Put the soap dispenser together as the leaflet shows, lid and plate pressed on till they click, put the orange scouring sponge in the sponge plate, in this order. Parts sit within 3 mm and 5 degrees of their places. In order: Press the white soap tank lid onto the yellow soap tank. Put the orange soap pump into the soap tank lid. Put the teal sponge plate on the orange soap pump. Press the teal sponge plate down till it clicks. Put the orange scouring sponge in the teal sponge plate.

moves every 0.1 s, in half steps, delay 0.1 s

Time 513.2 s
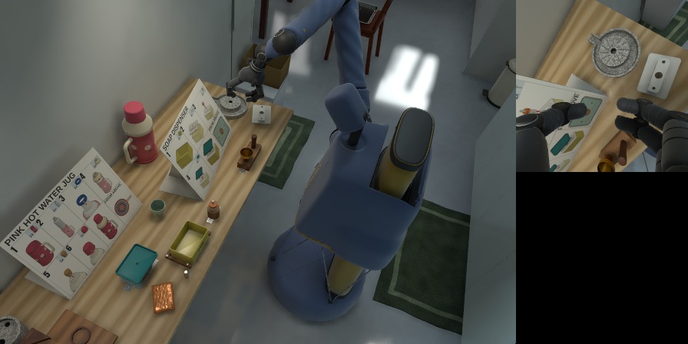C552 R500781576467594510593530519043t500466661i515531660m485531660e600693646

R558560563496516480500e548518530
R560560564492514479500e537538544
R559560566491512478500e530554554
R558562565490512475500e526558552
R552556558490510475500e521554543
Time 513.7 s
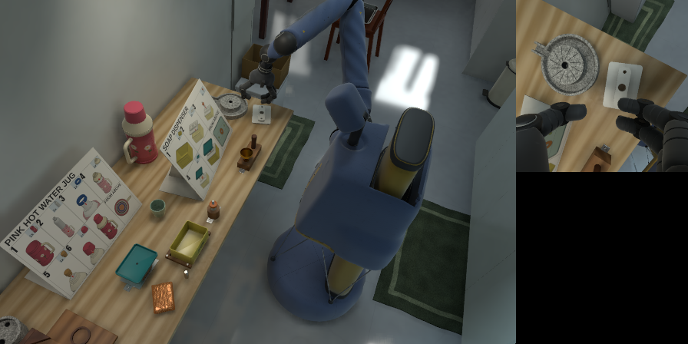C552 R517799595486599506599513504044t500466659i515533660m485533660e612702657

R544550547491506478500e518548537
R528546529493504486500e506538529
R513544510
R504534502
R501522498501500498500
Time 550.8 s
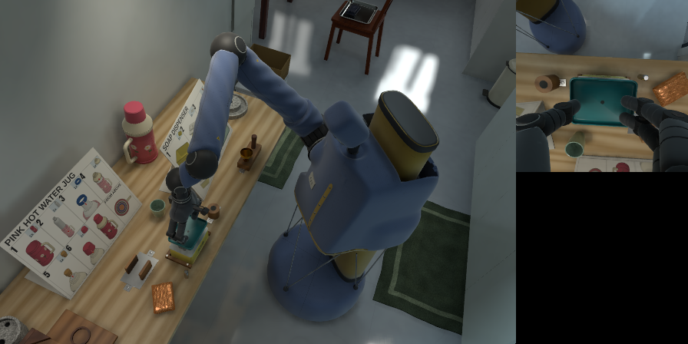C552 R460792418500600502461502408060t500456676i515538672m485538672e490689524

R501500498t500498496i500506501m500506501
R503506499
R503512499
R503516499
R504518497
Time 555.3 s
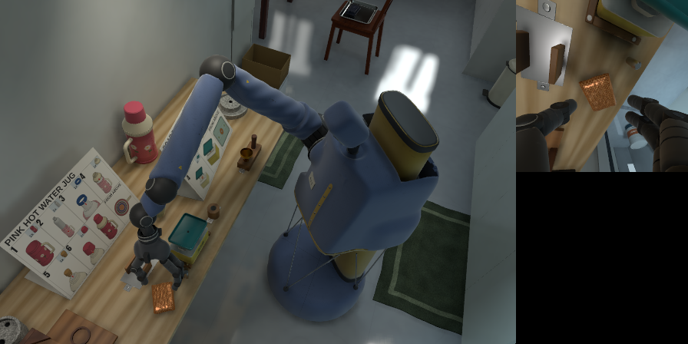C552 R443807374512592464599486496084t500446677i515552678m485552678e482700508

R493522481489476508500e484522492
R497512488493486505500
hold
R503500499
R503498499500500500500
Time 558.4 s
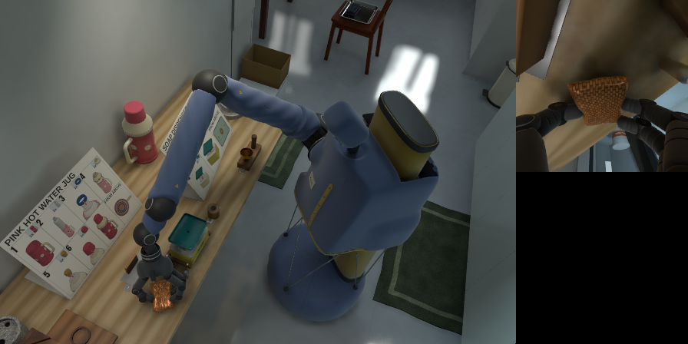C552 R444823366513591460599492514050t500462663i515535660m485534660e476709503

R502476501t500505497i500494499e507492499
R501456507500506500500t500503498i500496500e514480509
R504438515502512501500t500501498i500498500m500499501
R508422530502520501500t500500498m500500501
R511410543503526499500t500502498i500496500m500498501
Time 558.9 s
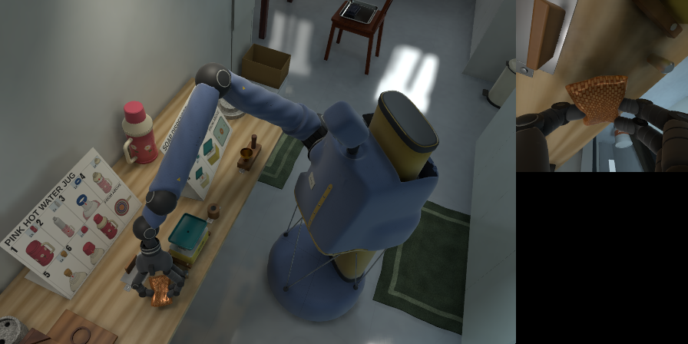C552 R444815368511591459599492510042t500466660i515531660m485529659e480704506

R515408558503528499500i500496500e533446560
R521412568504530502500t500502499
R527426577504532502500i500497499m500499500
R533444589503534499500
R538472598501534498500e527470597
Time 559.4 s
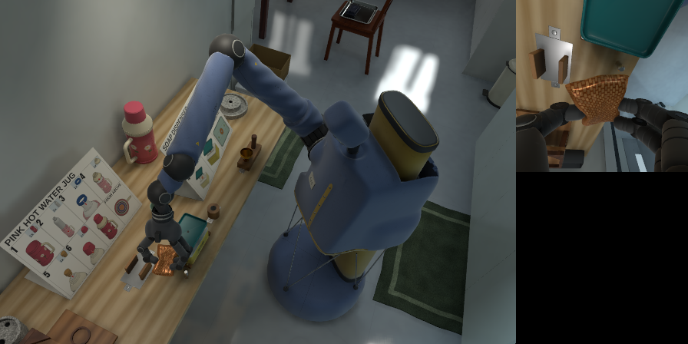C552 R448791385499591459598493481042t500465659i515530661m485529660e490689526

R541494599500532500500e524476593
R539508590500528500500e519486582
R533516575500524500500e512494568
R522522551501514498500
R513524528503508499500i500498499
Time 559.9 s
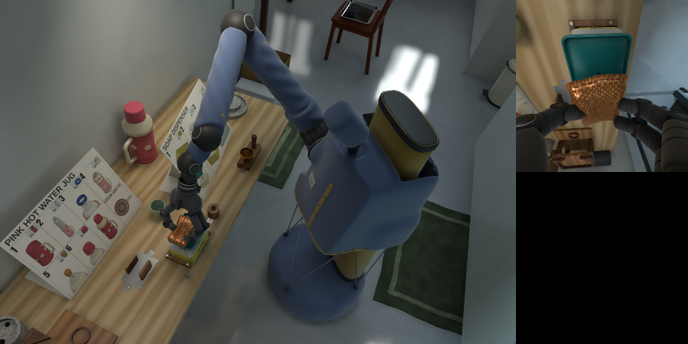C552 R458790410487590459588492454042t500465659i515530660m485529660e496683551

R506524510
R504520500
R503510499
hold
hold
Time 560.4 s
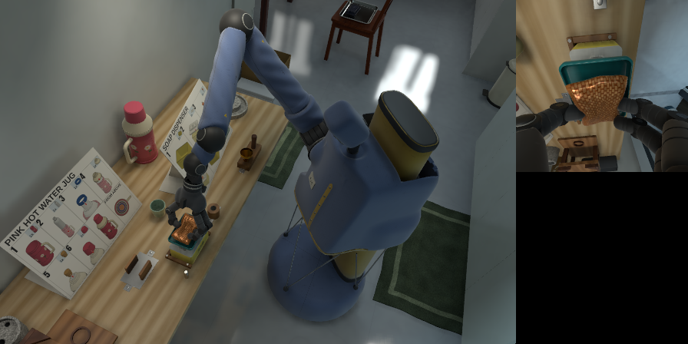C552 R459796414486591460587492451042t500465659i515531660m485529660e495684553

hold
R504492500i500498500
R505484503t500501500i500499500m500501500
R505480504t500497508i500506509m500507509
R504480506i500505502m500507503e508494511
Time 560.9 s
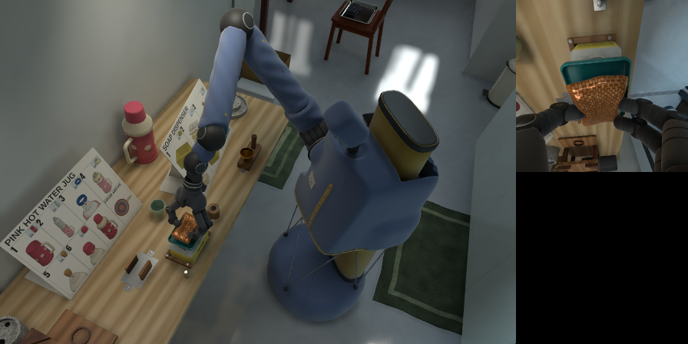C552 R459794415486591460587492451043t500465659i515531661m485529660e496684553

R503482504t500493509i500513513m500515514e507494508
R504484502t500492507i500507506m500507505e504498506
R504486500t500492508i500513513m500510510e502500505
R503486499t500492506i500509506m500508505e502500505
R503484499i500506504e502498505
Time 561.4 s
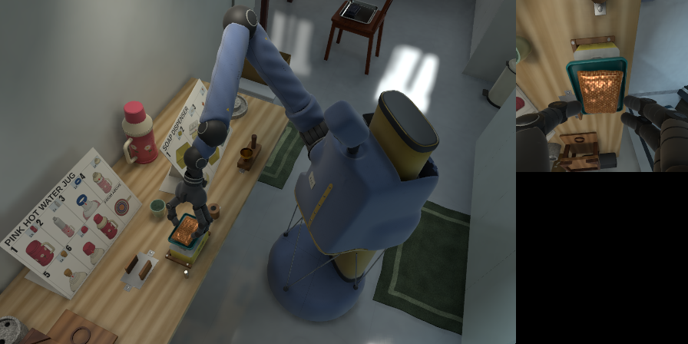C552 R460790416486591460587492451068t500454673i515546675m485544673e498682555

R504478502t500497501m500504502e505496507
R505462504t500498501e511492514
R506446510t500490500i500502499m500503500e507498523
R507430517t500495500i500503499m500504500e514496531
R508422520e521490534
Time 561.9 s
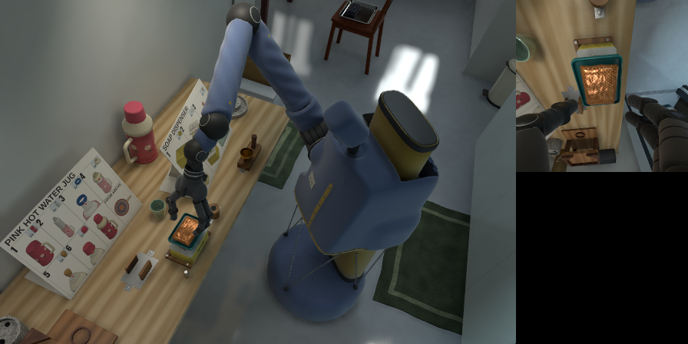C552 R460781417486591460587492451083t500446677i515552679m485552678e501680558

R511426519i500502500e504502533
R508440515e496508527
R504460511
R505474507
R505486503
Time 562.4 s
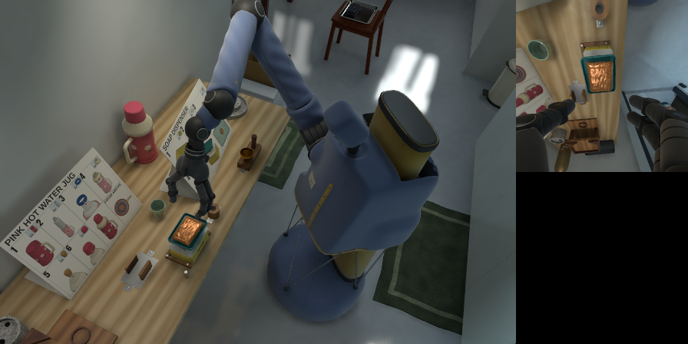C552 R462765422486590460587492451090t500443676i515555678m485555678e504680566

R503494499
hold
hold
hold
hold
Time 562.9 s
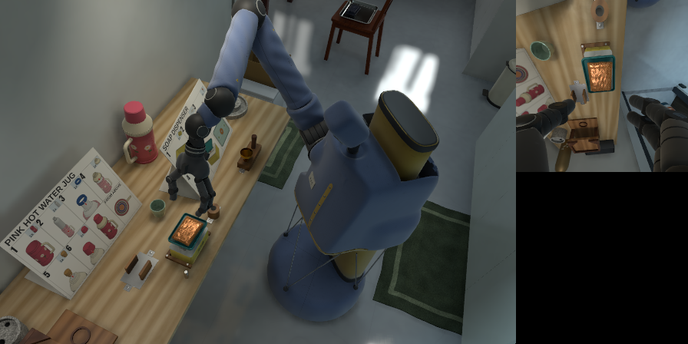C552 R462763423486591460587492451090t500443676i515555678m485555678e504679566

hold
hold
hold
hold
hold
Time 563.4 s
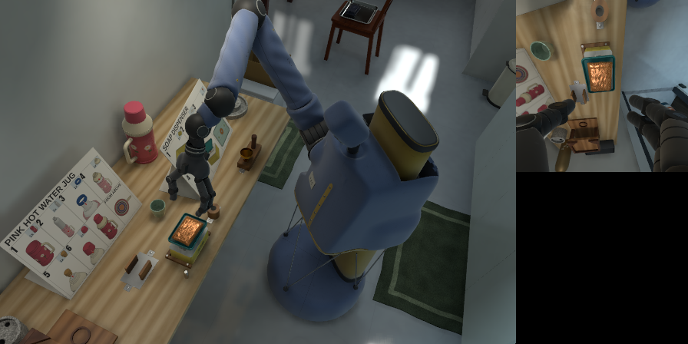C552 R462763423486591460587492451090t500443676i515555678m485555678e504679566

hold
hold
hold
hold
hold
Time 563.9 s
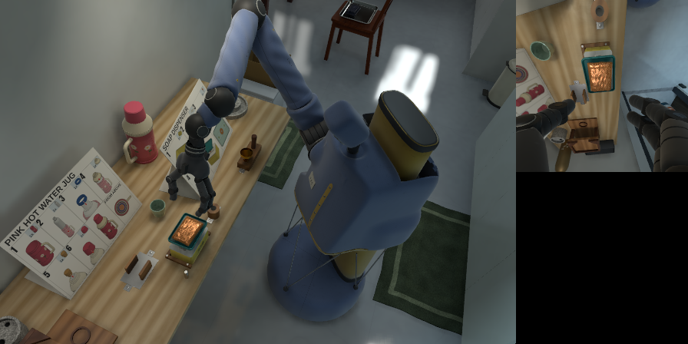C552 R462763423486591460587492451090t500443676i515555678m485555678e504679566

done
